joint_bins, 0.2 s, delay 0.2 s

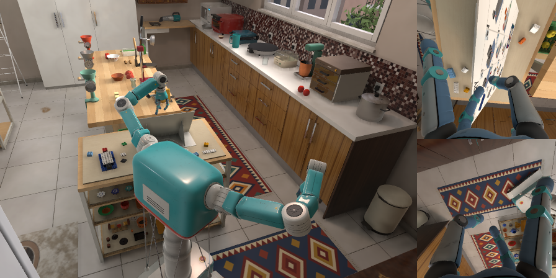R joints 37 109 -22 105 -70 94 103, 361 -515 229, 1 0 -100, -7 100 0, 18, tips 0 -16 123, 95 0 110, 0 16 123, -96 0 108. L joints 78 101 -49 87 -75 112 127, 390 549 316, 3 1 -100, -44 90 0, 16, tips 0 14 123, 94 0 111, 0 -15 123, -95 0 110. Torso joints 341. Base. Camera -653 -769 1202, 63 54 -56, 67 -74 4

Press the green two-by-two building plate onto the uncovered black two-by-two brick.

128 128 128 128 128 128 128 39 128 128 128 128 128 128 128 128 128 128 128 128 116 141 122 113 129 117 126 33 128 128 128 128 128 128 128 128 128 128 128 128 128 128 128 128
